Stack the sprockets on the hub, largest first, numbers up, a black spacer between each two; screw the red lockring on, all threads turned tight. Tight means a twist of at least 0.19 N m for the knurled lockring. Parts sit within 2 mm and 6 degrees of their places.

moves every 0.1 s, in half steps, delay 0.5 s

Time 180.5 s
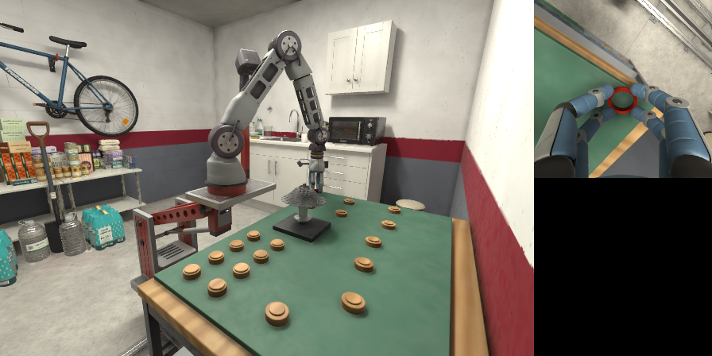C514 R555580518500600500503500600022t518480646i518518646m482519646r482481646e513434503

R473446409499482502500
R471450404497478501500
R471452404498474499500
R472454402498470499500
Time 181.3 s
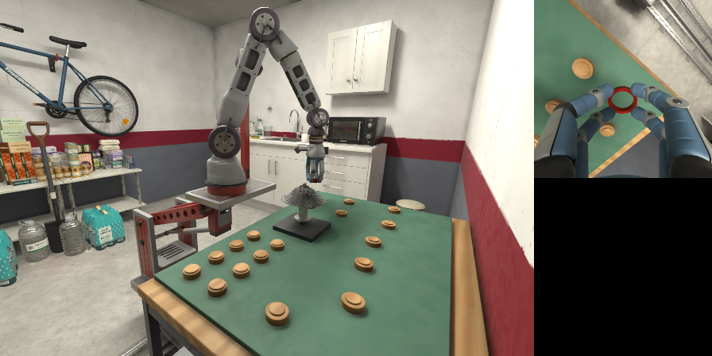C514 R547560492500600501491499600022t518480646i518518646m482519646r482481646e492421486

R471466397497470501500
R469472395497474501500
R469476395497478501500
R470482401499482502500
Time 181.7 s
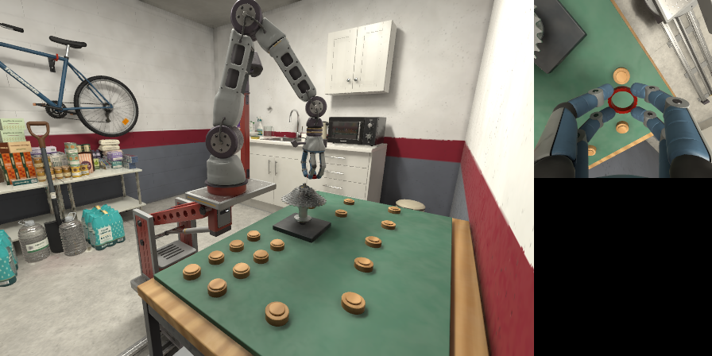C514 R541551472500600501470499595022t518480646i518518646m482519646r482481646e480418480

R474488407499488502500
R477498421497494501500
R482502433
R486506452
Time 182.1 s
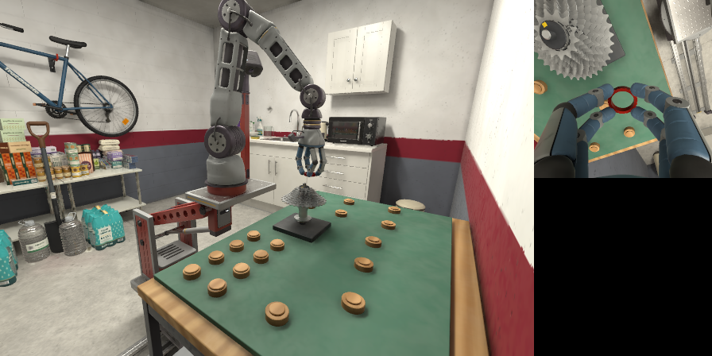C514 R535545452500600501451500587022t518480646i518518646m482519646r482481646e472417477

R492506467
R496504484
hold
hold
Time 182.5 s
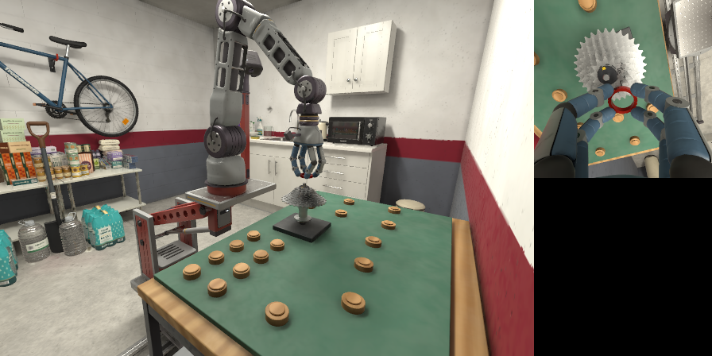C514 R529542433500600501443499582022t518480646i518518646m482519646r482481646e471417473

hold
R501508503500498500500
R501516503
R499520502
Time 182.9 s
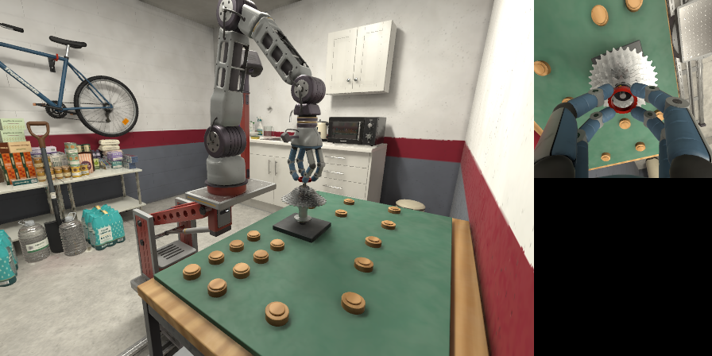C514 R527543426500600500443500582022t518480646i518518646m482519646r482481646e473417470

R499518502
R500514500
R500510500m500498500r500504499
R500508500
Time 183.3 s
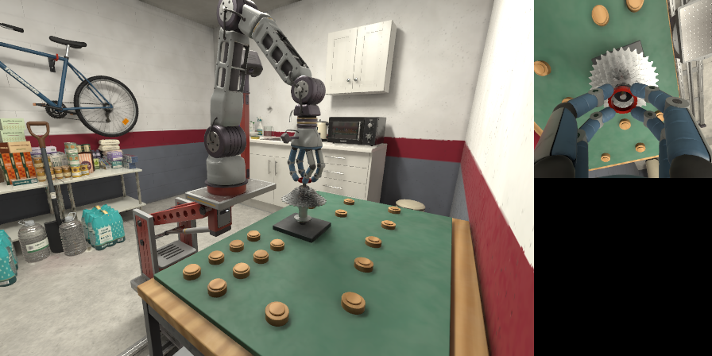C514 R527544426500600500442500582022t518480646i518518646m482519646r482481646e473417470

R500506500
hold
hold
R502502501500546500500t500503499i500495498m500497499r500504499
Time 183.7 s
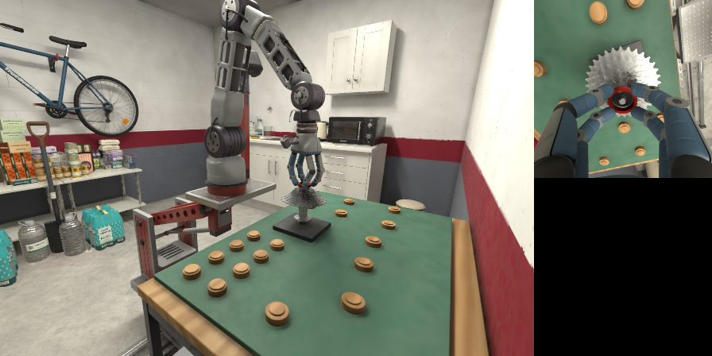C514 R527547426500600500442500581022t518480646i518518646m482519646r482481646e475418468

R502504501500592500500
R502504501501616498500
R500502500503618499500m500497499
R500502500503620499500
R502502501502620501500
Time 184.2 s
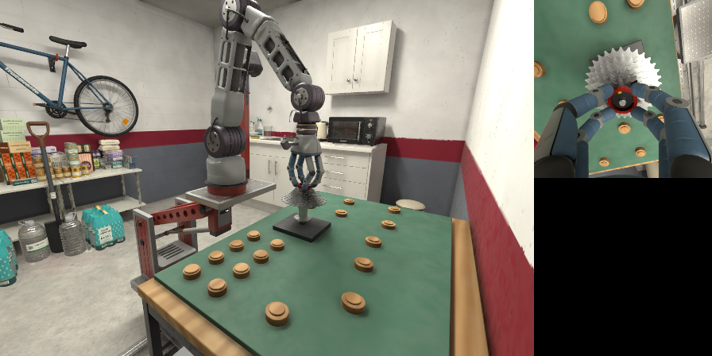C514 R527548426500600500442500582022t518480646i518518646m482518646r482481646e476418468

R502502501500618500500
R500502500500618500500
R500502500501618498500
R500502500501618498500
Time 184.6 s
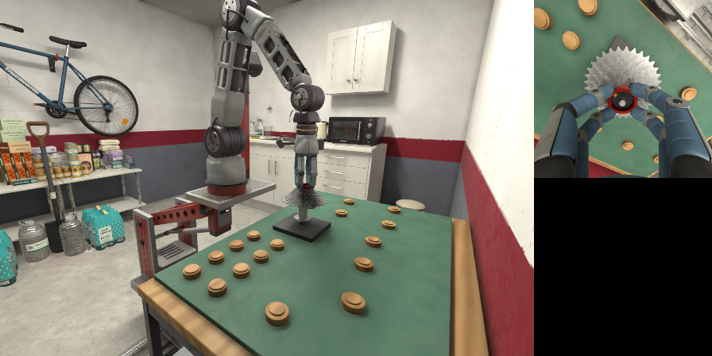C514 R527548426500600500509500600021t519481646i518518646m482518646r482481646e476418468

R500502500503618499500
R500502500502618501500
R500502500502618501500
R501502503500618500500
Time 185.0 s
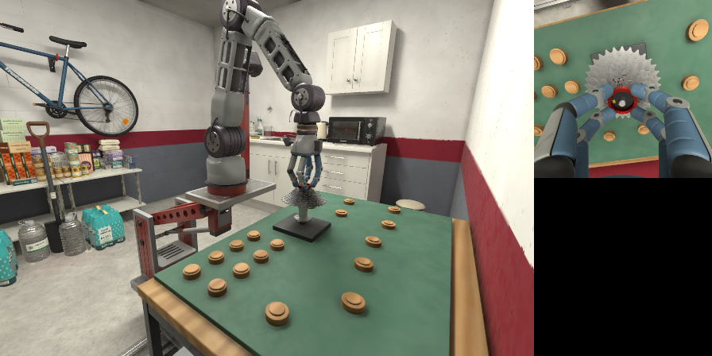C514 R527548426500600500579500561021t519481646i518517646m482518646r482481646e476418468

R499502502501618498500
R500502500501618498500
R500502500500618500500m500496499
R502502501500618500500
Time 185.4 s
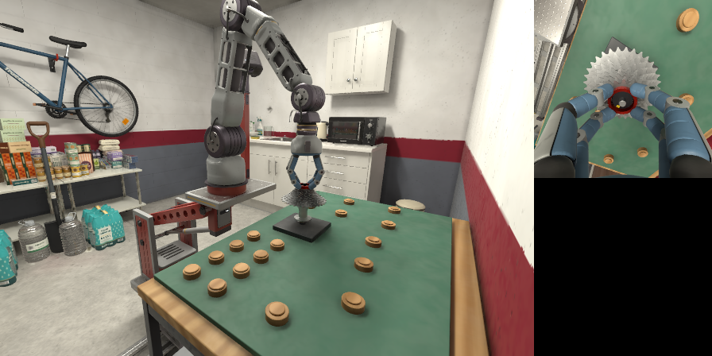C514 R527548426500600500599500483021t519481646i518517646m482518646r482481646e476418467

R501502503500618500500
R502502501501618498500
R500502500501616498500
R500502500501618498500
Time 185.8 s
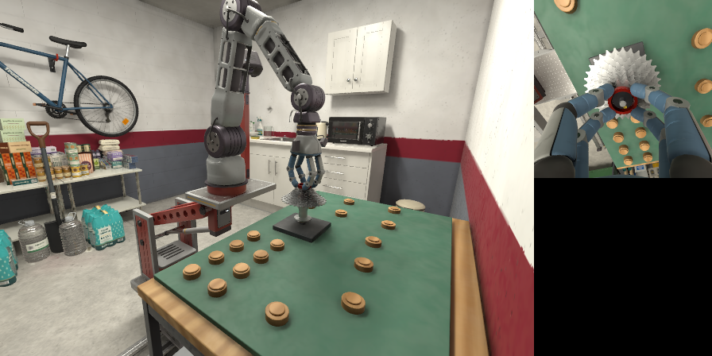C514 R527548426500600500554500416021t519481646i518518646m482518646r482482646e476418467

R502502501500618500500
R502502501500618500500
R502502501500618500500
R500502500501618498500
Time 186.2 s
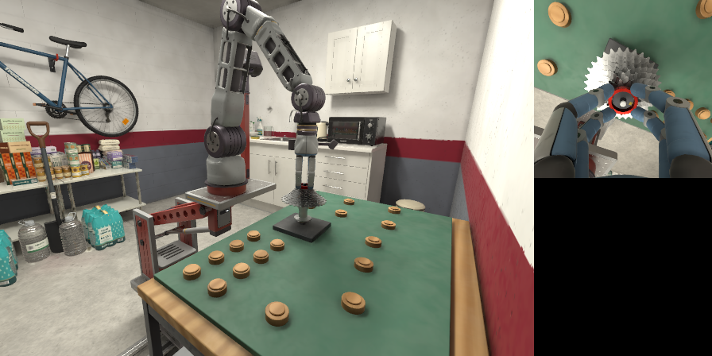C514 R527548426500600500475500403021t519481646i518518646m482519646r482482646e476418467

R502502501501618498500
R502502501500610500500
R502502501500572500500
R502502501500530500500
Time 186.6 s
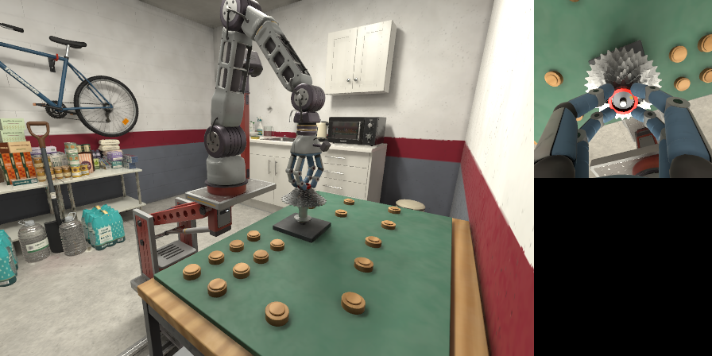C514 R527548426500600500412500452021t519481646i518518646m482519646r482482646e476418468

hold
hold
Ri500496499m500497499r500502500
R500502500500498500500t500501500i500499500m500499500r500501500
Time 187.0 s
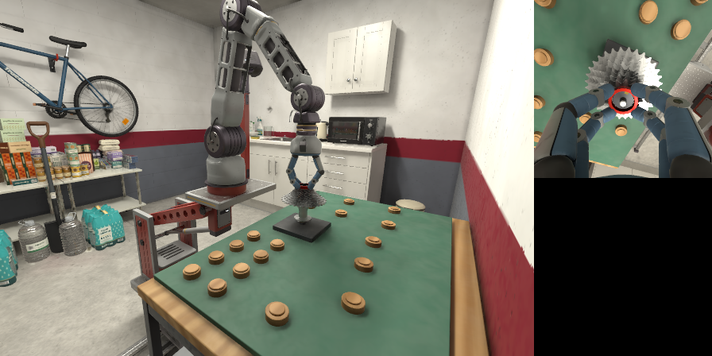C514 R527548426500600500405500531021t519481646i518518646m482518646r482482646e476418468

Rt500499500i500501500m500501500r500499500
R502502501500490500500
R502502501500452500500t500499500i500501500m500501500r500499500
R500502500500410500500t500499500i500501500m500501500r500499500
R500500500500388500500t500496500i500502500m500504500r500497500
R500500500500384500500t500496500i500503500m500504500r500497500
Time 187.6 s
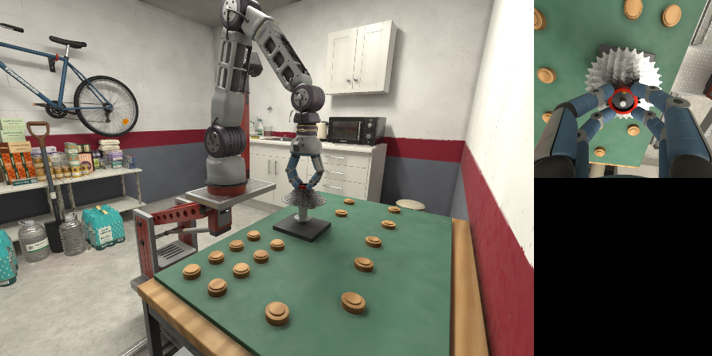C514 R527548426500600500410500543021t519481646i518519646m482519646r482482646e476418468

R500500500500382500500t500497500
R500500500500382500500m500502500r500497500
R500500500498384499500i500502500
R500500500498384499500t500499500m500501500r500498500
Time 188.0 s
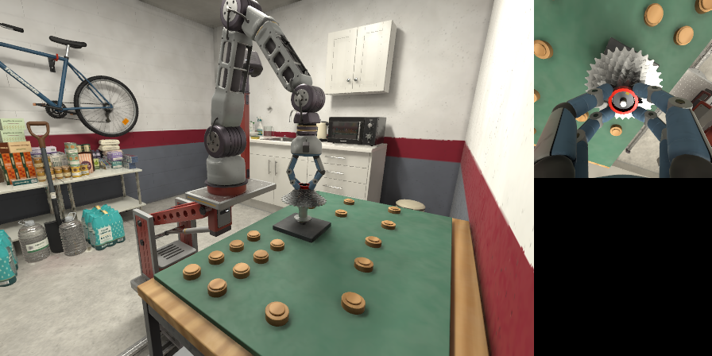C514 R527549426500600500400500493027t519479646i518522646m482521646r482480646e476418467

R498500499499384502500m500501500r500498500
R500500500499382502500
R500500500500382500500t500499500
R500500500500384500500t500499500
